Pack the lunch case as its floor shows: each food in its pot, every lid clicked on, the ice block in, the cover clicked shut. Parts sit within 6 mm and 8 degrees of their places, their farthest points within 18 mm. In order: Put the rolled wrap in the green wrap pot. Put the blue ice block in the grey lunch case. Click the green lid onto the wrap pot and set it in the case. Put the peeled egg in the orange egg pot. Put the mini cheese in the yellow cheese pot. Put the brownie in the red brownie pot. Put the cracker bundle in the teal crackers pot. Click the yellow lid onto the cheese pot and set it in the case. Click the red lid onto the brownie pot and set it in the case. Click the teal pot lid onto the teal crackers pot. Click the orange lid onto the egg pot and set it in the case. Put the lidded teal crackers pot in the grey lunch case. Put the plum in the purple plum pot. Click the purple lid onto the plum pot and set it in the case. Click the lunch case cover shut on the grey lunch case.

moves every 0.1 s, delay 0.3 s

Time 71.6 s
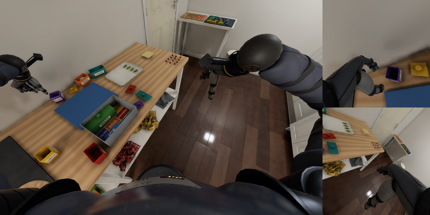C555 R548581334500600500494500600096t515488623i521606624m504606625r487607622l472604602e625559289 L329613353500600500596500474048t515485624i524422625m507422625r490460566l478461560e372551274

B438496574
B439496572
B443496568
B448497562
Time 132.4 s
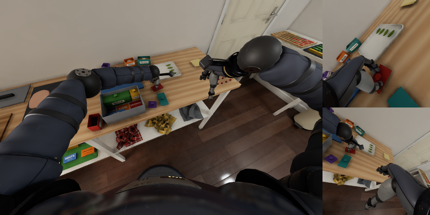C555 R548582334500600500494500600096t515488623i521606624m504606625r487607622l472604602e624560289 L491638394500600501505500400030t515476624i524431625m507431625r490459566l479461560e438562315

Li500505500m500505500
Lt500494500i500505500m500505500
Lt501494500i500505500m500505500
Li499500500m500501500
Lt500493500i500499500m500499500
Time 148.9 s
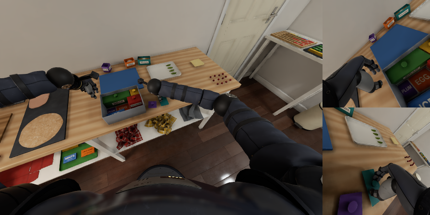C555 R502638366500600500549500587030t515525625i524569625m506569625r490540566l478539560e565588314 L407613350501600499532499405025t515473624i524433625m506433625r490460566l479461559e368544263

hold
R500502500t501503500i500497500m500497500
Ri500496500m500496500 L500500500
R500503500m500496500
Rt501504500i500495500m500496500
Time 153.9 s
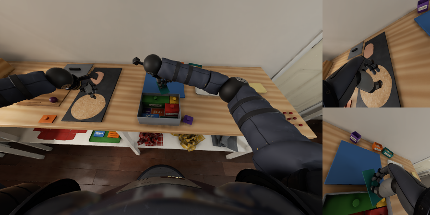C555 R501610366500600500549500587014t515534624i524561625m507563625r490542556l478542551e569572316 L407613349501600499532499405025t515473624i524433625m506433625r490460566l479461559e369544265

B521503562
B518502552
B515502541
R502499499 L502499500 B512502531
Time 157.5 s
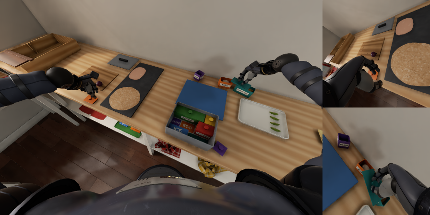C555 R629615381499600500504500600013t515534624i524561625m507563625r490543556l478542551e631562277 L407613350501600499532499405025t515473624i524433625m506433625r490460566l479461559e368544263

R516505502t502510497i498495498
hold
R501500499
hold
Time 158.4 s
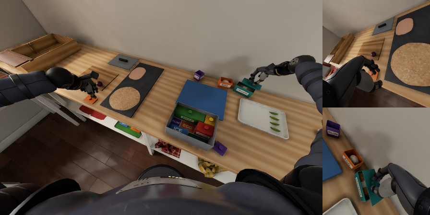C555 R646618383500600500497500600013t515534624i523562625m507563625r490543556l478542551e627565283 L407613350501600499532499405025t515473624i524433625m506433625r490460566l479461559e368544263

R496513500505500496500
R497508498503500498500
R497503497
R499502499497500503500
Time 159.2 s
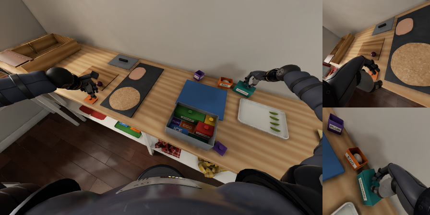C555 R642625384507599508495493600014t516534624i523562625m507563625r490543556l478542551e629567279 L407613350501600499532499405025t515473624i524433625m506433625r490460566l479461559e368544263

R500502500499500500500
R500502500
hold
hold
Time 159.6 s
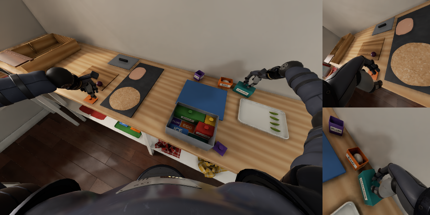C555 R643625385500600500495500600014t515534624i523562625m507563625r490543556l478542551e625568286 L407613350501600499532499405025t515473624i524433625m506433625r490460566l479461559e368544263

R501505500
R501507500
R501509500
R501512500
R501514500499500500500
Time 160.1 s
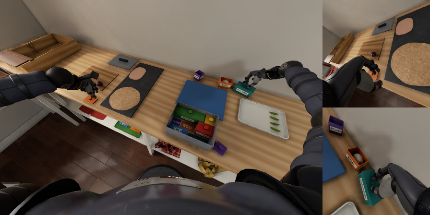C555 R643626385500600500495500600014t515534624i523562625m507563625r490543556l478542551e625568286 L407613350501600499532499405025t515473624i524433625m506433625r490460566l479461559e369544263

R501516500
R501516500
hold
hold
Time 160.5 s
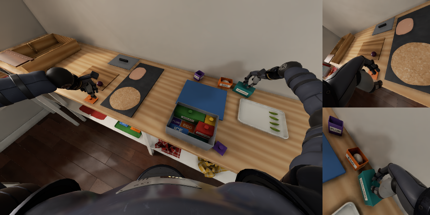C555 R643626386499600500496500600014t515533624i523561625m507563625r490543556l478542551e625569287 L408613350501600500532499405025t515473624i524433625m506433625r490460566l479461559e369544264

R501513500 L497503505500503500500t500502500i500498500m500498500
R501509500 L491507508500507500500
R501500500 L484511512500511501500t500502500
R501489500 L479514514500514501500
R500471500 L476515514500516500500
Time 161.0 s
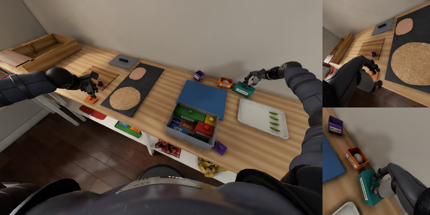C555 R643626386499600500496500600014t515533624i523561625m507563625r490543556l478542551e625569287 L407613351501600500530499405026t515474624i524432625m506432625r490460566l479461559e369545263

R499457499e506482495 L474515512500516500500
R499452499e505479498 L473515511501516500500
R500455500 L474516512501517500500
R500465501 L475516514500517500500
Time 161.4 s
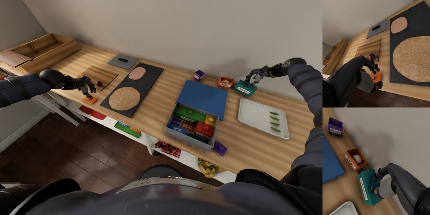C555 R643620385500600499495501600014t515533624i523561625m507563625r490543556l478542551e625566285 L397619355500600499510499400030t515476624i524431625m506431625r490460566l479461559e367546260

R501475500 L477516514501516500500
R500486500 L483515510501513500500
R500494499 L488511505501509501500
R500498499 L494506502501505501500
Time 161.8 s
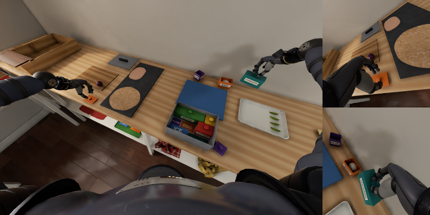C555 R643602385500600499495501600014t515533624i523561625m507563625r490543556l478542551e627559285 L386626361501600499485499401030t515476624i524431625m506431625r490460566l479461559e369549264

L498503500500502500500
L500501500
hold
hold
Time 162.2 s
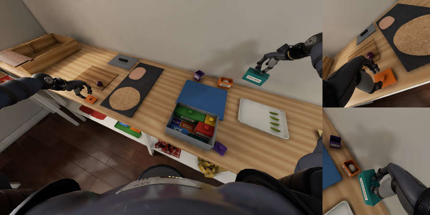C555 R643598385500600499495501600014t515533624i523561625m507563625r490543556l478542551e627557285 L380631364500600500471500404030t515476624i524431625m506431625r490460566l479461559e370554268

hold
L500506499
L500512499
L501513500
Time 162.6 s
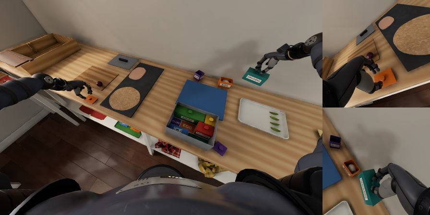C555 R643598385500600499495501600014t515533624i523561625m507563625r490543556l478542551e627557285 L380631364500600500471500404030t515476624i524431625m506431625r490460566l479461559e370554268

L500511500
L500509499501501500500
R500499500 L500507499
L500503499500500500500
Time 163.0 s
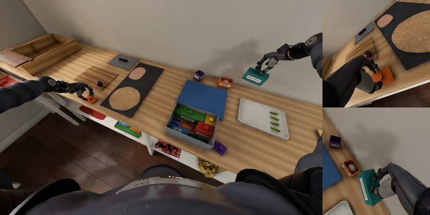C555 R643598385500600499495501600014t515533624i523561625m507563625r490543556l478542551e627557285 L380636364500600500471500404030t515476624i524431625m506431625r490460566l479461559e371556269

hold
hold
L499502500t500495500i500504500m500505500
Li500505500e501497502
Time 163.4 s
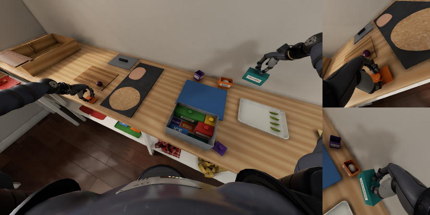C555 R643598385500600499495501600014t515533624i523561625m507563625r490543556l478542551e627557285 L380638364500600500470500405030t515475624i524431625m506431625r490460566l479461559e371557269

Lt500494500i500505500m500505500
L500503500t500494500i500505500m500505500
L500503500t500495500i500505500m500505500
Lt500494500i500501500m500506500
Lt500492499m500500499
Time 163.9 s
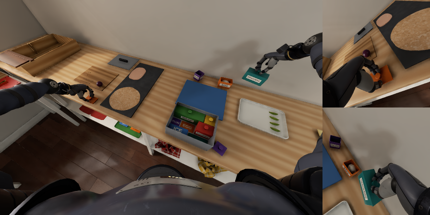C555 R643598385500600499495501600014t515533624i523561625m507563625r490543556l478542551e627558285 L380638364500600500470500405022t515472625i524435625m506436625r490460566l479461559e371557270

Lt500492499
Lt500496499i500503500m500503499
Lt501494498i499506498m500508498r500500499l500500499
Lt501492497i499508497m500510497r500500497l501500497
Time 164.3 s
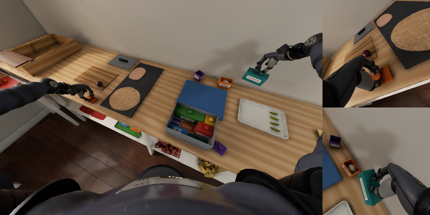C555 R643598385500600499495501600014t515533624i523561625m507563625r490543556l478542551e627558285 L380638364500600500470500405016t515469625i524437626m506439626r490460566l479461559e371557270

Lt501491497i499507498m500508497
Lt501490497i499505499m500505498r500500497l501499497
L500501499r500500497
L500498499r500500497l500500498
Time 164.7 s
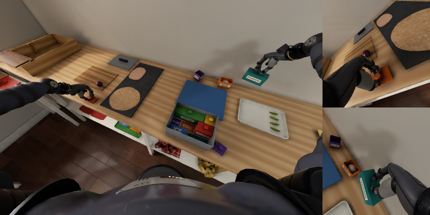C555 R643598385500600499495501600014t515533624i523561625m507563625r490543556l478542551e627558285 L380638364500600500470500405013t515468625i524439625m506441625r490460565l479461558e371557270

L499490499r500500497l500500498
L499480499
L500469499r500499497l500499498
L500462500
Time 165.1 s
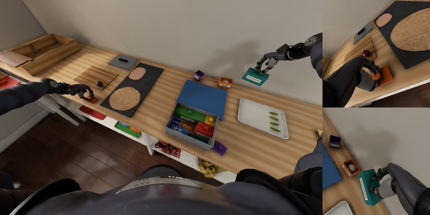C555 R643598385500600499495501600014t515533624i523561625m507563625r490543556l478542551e627558285 L380638364500600500470500405013t515468624i524439625m506441625r490460561l479460555e371556270

L500459500
L500460500r499499499l500499499
L500467500e499486495
L500477500e499491496
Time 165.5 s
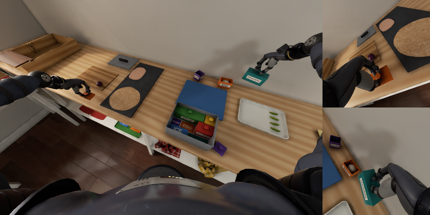C555 R643598385500600499495501600014t515533624i523561625m507563625r490543556l478542551e627558285 L380626364500600500470500405013t515468624i524439625m506441625r491459558l479459552e369552266

L500488500r500499499l500500499e500495500
Le500498499
hold
hold
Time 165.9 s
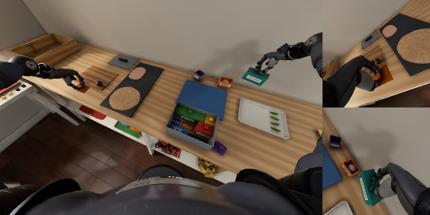C555 R643598385500600499495501600014t515533624i523561625m507563625r490543556l478542551e627557285 L380611364500600500470500405013t515468624i524439625m506441625r490459557l478458551e368547264

hold
B500500496
B500500488
B500500479
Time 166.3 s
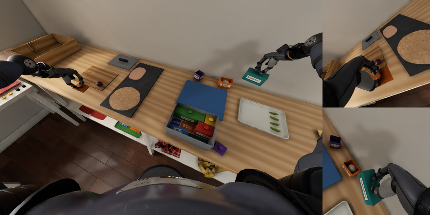C555 R643598385500600499495501600014t515533624i523561625m507563625r490543556l478542551e627558285 L380611364500600500470500405013t515468624i524439625m506441625r490458556l478458551e368547264

R502500499 B500500471
L502499500 B500500464
B500500457
L501499500 B500500451
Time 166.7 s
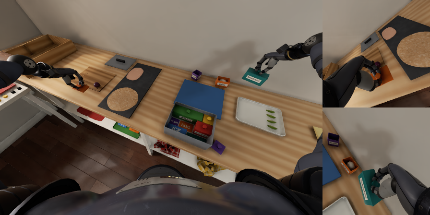C555 R643598385500600499495501600014t515533624i523561625m507563625r490543556l478542551e627558285 L380611364500600500470500405013t515468624i524439625m506441625r490458556l478458551e369547264

R501499499 B500500444
R501499498 L501500500 B500500438
B501500433
L501499500 B501500429
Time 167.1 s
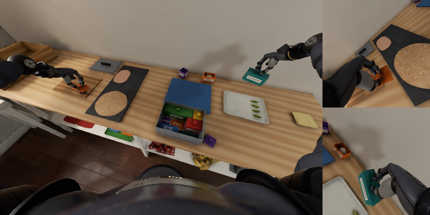C555 R643598385500600499495501600014t515533624i523561625m507563625r490543556l478542551e627558285 L380611364500600500470500405013t515468624i524439625m506441625r490458556l478458551e368547264

B500500426
B500500423
B500500421
R501499499 B500500419
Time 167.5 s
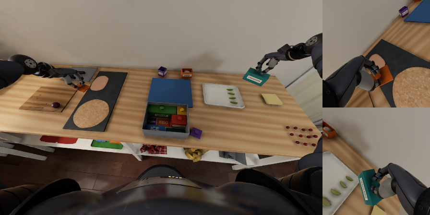C555 R643598384500600499495501600014t515533624i523561625m507563625r490543556l478542551e627557285 L381611364500600500470500405013t515468624i524439625m506441625r490458556l478458551e368547264

L500500500 B500500419
B501500419
B501500421
B500500423
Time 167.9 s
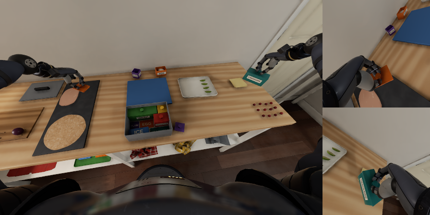C555 R644598384500600499495501600014t515533624i523561625m507563625r490543556l478542551e627558285 L381611364500600500470500405013t515468624i524439625m506441625r490458556l478458551e369547264

B500500426
B500500430
R499499499 B500500435
B500500440
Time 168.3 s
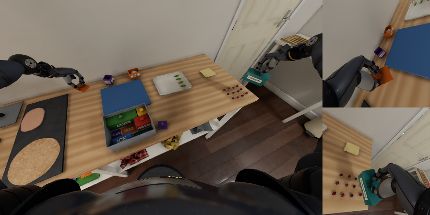C555 R644598384500600499495501600014t515533624i523561625m507563625r490543556l478542551e627557284 L381611364500600500470500405013t515468624i524439625m506441625r490458556l478458551e369547264

R499499500 L499500499 B500500446
B500500453
R499499500 B501500459
L499500499 B501500466
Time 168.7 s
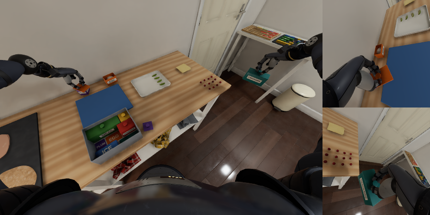C555 R643598384500600499495501600014t515533624i523561625m507563625r490543556l478542551e627558284 L381611364500600500470500405013t515468624i524439625m506441625r490458556l478458551e368547264

R498499501 B500500474
L498500499 B500500483
R498498500 B500500491
L498500499
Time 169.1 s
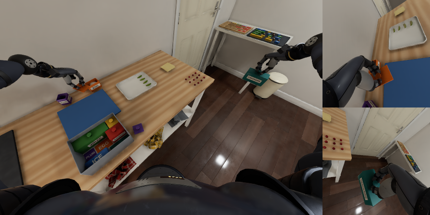C555 R643598385500600499495501600014t515533624i523561625m507563625r490543556l478542551e627558285 L381611364500600500470500405013t515468624i524439625m506441625r490458556l478458551e368547264

hold
hold
R500500500
hold
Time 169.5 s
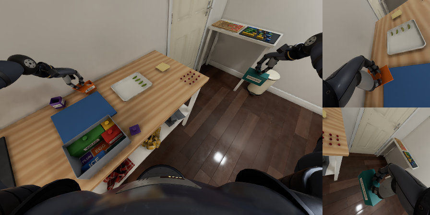C555 R643598385500600499495501600014t515533624i523561625m507563625r490543556l478542551e627558285 L380611364500600500470500405013t515468624i524439625m506441625r490458556l478458551e368547264

hold
hold
L499500502500496500500
L498501505500492500500
L496502508500488500500
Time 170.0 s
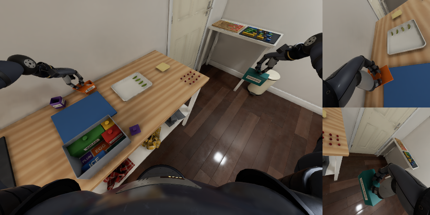C555 R643598385500600499495501600014t515533624i523561625m507563625r490543556l478542551e627558285 L380611364500600500470500405013t515468624i524439625m506441625r490458556l478458551e368547264

L495502511500484500500
L494502512500482500500
L494503512500481500500
L494503512500481500500
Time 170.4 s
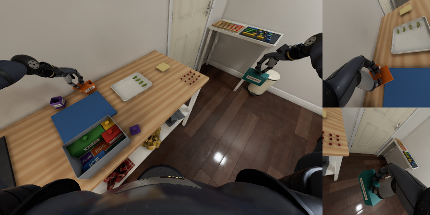C555 R643598385500600499495501600014t515533624i523561625m507563625r490543556l478542551e627558285 L379611366500600500484500401013t515468624i524439625m506441625r490458556l478458551e369546265

L495502512501481501500
L495503512501481501500e509492516
L495503512500481500500
L494502512500481500500
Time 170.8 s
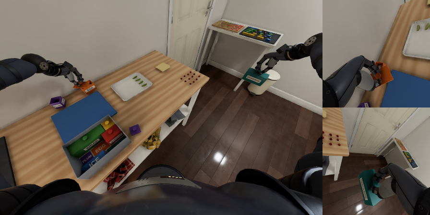C555 R643598385500600499495501600014t515533624i523561625m507563625r490543556l478542551e627558285 L376613372500600500513500401013t515468624i524439625m506441625r490458556l478458551e371545270

L494503511500482500500
L495503512500482500500
L495504512500481500500
L495504512500481500500
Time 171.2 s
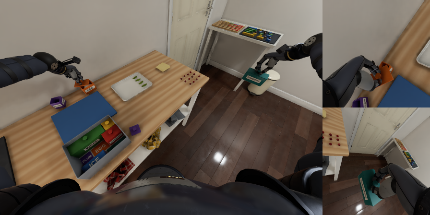C555 R643599385500600499495501600014t515533624i523561625m507563625r490543556l478542551e627558285 L374614377500600500541500409013t515468624i524439625m506441625r490458556l478458551e375542277

L495503511500482500500e514507518
L494504511500482501500e516509519
L495505510500482500500
L496505508500485500500
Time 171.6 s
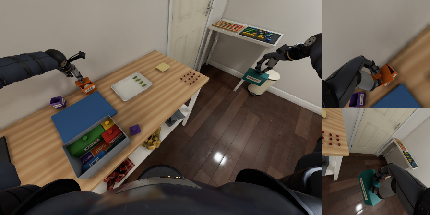C555 R643599385500600499495501600014t515533624i523561625m507563625r490543556l478542551e627558285 L371616383500600500565500424013t515468624i524439625m506441625r490458556l478458551e381543285

L498505505500490501500
L499503502500494501500
L499501500
hold
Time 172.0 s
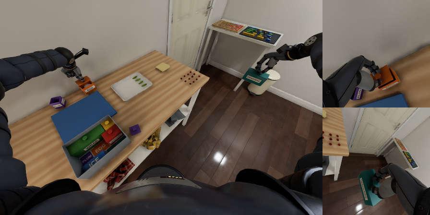C555 R643598385500600499495501600014t515533624i523561625m507563625r490543556l478542551e627558285 L369618387500600500581500442013t515468624i524439625m506441625r490458556l478458551e388547293

hold
hold
L500506499503501498500
L500513498506502496500
L499515498505501496500
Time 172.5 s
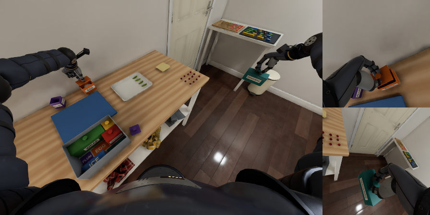C555 R643598385500600499495501600014t515533624i523561625m507563625r490543556l478542551e627558285 L369618387499600500583500445013t515468624i524439625m506441625r490458556l478458551e390548295

L498513498503500497500
L498508497502500498500
L498503497
L499501499498500502500
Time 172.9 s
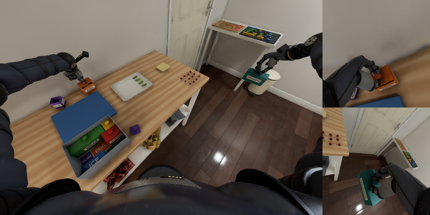C555 R643598385500600499495501600014t515533624i523561625m507563625r490543556l478542551e627558285 L369623387504600506582500443013t515468624i524439625m506441625r490458556l478458551e387550293

L501502501495500504500
L502503502495500504500
L502503502497500503500
L501502501498500502500
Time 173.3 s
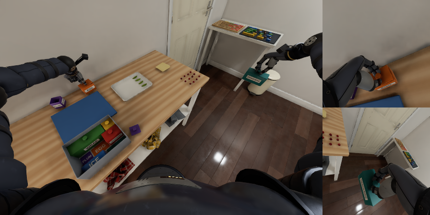C555 R643598385500600499495501600014t515533624i523561625m507563625r490543556l478542551e627558285 L369625386504600506582500443013t515468624i524439625m506441625r490458556l478458551e387551292

hold
hold
hold
L500504500
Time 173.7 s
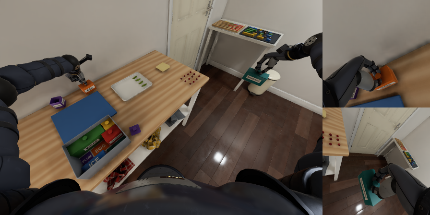C555 R643598385500600499495501600014t515533624i523561625m507563625r490543556l478542551e627558285 L369626387499600501582501443013t515468624i524439626m506441625r490458556l478458551e390552295

L500506500
L500508499
L500511500
L499513500
L500514500
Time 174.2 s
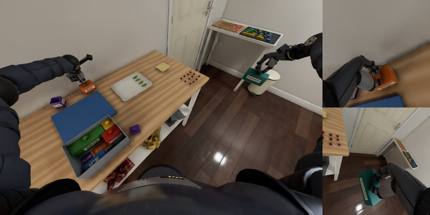C555 R643598385500600499495501600014t515533624i523561625m507563625r490543556l478542551e627558285 L369626387499600501582501443013t515468624i524439626m506441625r490458556l478458551e390552296

L500515500
hold
hold
hold
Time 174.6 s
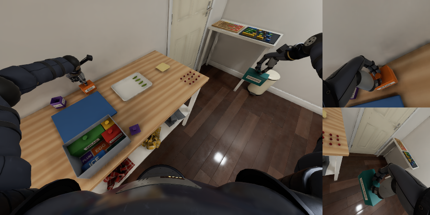C555 R643598385500600499495501600014t515533624i523561625m507563625r490543556l478542551e626558286 L368626388499600501582501443013t515467624i524438626m506440625r490458556l478458551e390553297

L499512500
L499509500
L500500500
Re500500500 L500489500e497489498
